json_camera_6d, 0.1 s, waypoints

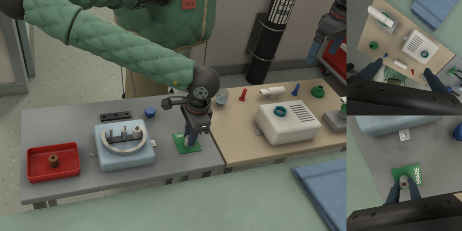R 48 67 990, -13 72 69, -30 -69 66, 23. L 445 -182 1002, -12 72 69, -79 34 -50, 110. Camera 752, 12 -72 -68
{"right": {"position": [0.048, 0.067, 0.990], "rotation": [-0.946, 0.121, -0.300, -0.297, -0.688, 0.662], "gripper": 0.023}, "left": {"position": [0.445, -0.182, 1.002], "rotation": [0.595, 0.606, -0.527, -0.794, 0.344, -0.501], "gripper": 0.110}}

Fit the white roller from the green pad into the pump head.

{"right": {"position": [0.052, 0.013, 0.936], "rotation": [-0.945, 0.125, -0.303, -0.303, -0.684, 0.664], "gripper": 0.001}, "left": {"position": [0.445, -0.182, 1.001], "rotation": [0.595, 0.606, -0.528, -0.794, 0.344, -0.501], "gripper": 0.110}}
